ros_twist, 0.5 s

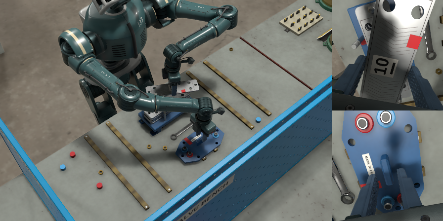R 542 47 894, 0 0 -100, 100 -1 0, 29. L 318 72 1004, 0 1 -100, 87 -49 -1, 63. Base. Camera 1197 -698 2364, -47 39 -80, 64 77 0

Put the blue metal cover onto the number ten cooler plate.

right_twist: {linear: {x: 0.000, y: 0.000, z: 0.000}, angular: {x: 0.00, y: 0.00, z: 0.00}}
right_gripper: {position: 0.029}
left_twist: {linear: {x: -0.011, y: -0.038, z: -0.049}, angular: {x: 0.00, y: 0.00, z: -1.25}}
left_gripper: {position: 0.053}
cmd_vel: {linear: {x: 0.000, y: 0.000}, angular: {z: 0.000}}
